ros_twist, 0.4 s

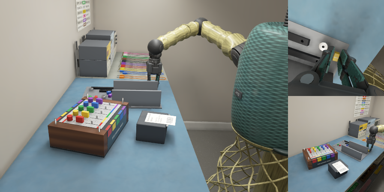R 500 -408 28, 0 1 -100, -100 -5 0, 21. Base. Camera 708 902 511, -11 -92 -38, -99 10 4

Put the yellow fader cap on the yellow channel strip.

twist: {linear: {x: 0.000, y: 0.001, z: -0.001}, angular: {x: 0.00, y: 0.00, z: 0.00}}
gripper: {position: 0.000}
cmd_vel: {linear: {x: 0.000, y: 0.000}, angular: {z: 0.000}}
